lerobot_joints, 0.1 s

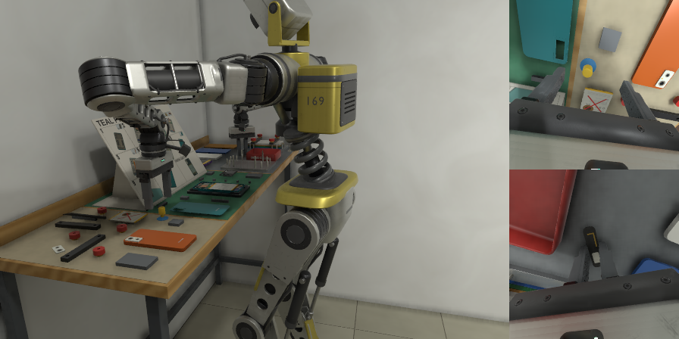R joints 65 55 -76 52 -97 76 -139, 501 -490 12, 0 0 -100, 70 72 0, 16. L joints 99 67 -123 130 -103 70 -102, 312 256 63, -1 0 -100, -22 98 1, 87. Torso joints 434. Base. Camera -411 991 410, 48 -84 -27, -87 -49 -3
{"right_j1.pos": 65.1, "right_j2.pos": 54.6, "right_j3.pos": -76.0, "right_j4.pos": 52.2, "right_j5.pos": -97.4, "right_j6.pos": 75.9, "right_j7.pos": -139.0, "right_grip.pos": 15, "left_j1.pos": 99.4, "left_j2.pos": 66.9, "left_j3.pos": -123.0, "left_j4.pos": 130.4, "left_j5.pos": -103.2, "left_j6.pos": 69.6, "left_j7.pos": -102.5, "left_grip.pos": 79, "t1.pos": 433.8, "forward.pos": 0.0, "left.pos": 0.0, "turn_left.pos": 0.0}

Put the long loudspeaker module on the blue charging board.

{"right_j1.pos": 67.2, "right_j2.pos": 56.3, "right_j3.pos": -75.7, "right_j4.pos": 55.2, "right_j5.pos": -97.6, "right_j6.pos": 78.7, "right_j7.pos": -137.5, "right_grip.pos": 12, "left_j1.pos": 99.4, "left_j2.pos": 66.9, "left_j3.pos": -123.0, "left_j4.pos": 130.4, "left_j5.pos": -103.2, "left_j6.pos": 69.6, "left_j7.pos": -102.5, "left_grip.pos": 79, "t1.pos": 433.8, "forward.pos": -0.2, "left.pos": 0.1, "turn_left.pos": 0.0}
